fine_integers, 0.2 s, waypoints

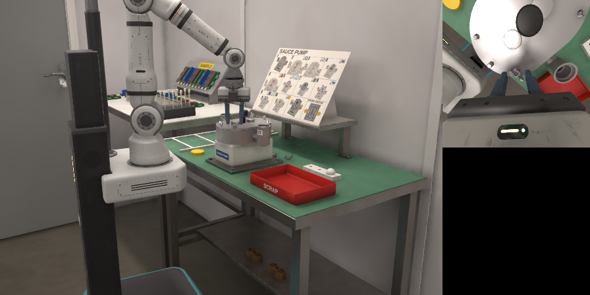R 354 -98 186, 0 0 -100, 85 -53 0, 37. Base. Camera -307 -1525 529, 38 89 -27, 92 -40 -2
35437,-9845,18640,-27456,-15231,-17,3672,0,0,0

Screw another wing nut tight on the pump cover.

35440,-9845,17623,-27454,-15227,-25,3672,11,1,0
